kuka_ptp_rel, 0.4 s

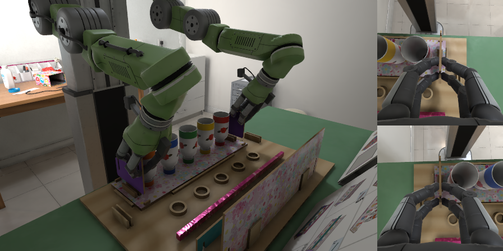R joints 2 -2 68 20 112 156 21, 423 -214 952, -50 0 -87, 1 100 0, 0, tips 19 -6 147, 18 8 147, -18 7 146, -18 -7 146. L joints -1 -1 67 19 115 155 26, 426 187 952, -50 0 -87, 0 100 0, 0, tips 18 7 146, 18 -7 146, -18 -7 146, -18 7 146. Torso joints 845. Base. Camera 841 -478 1257, -64 66 -40, 72 70 -1

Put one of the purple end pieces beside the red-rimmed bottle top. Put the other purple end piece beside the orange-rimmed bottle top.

R: PTP_REL {A1 0.00, A2 1.02, A3 -2.46, A4 1.09, A5 0.82, A6 -0.93, A7 0.83}
L: PTP_REL {A1 -0.24, A2 1.01, A3 -2.50, A4 1.01, A5 0.76, A6 -1.02, A7 0.61}
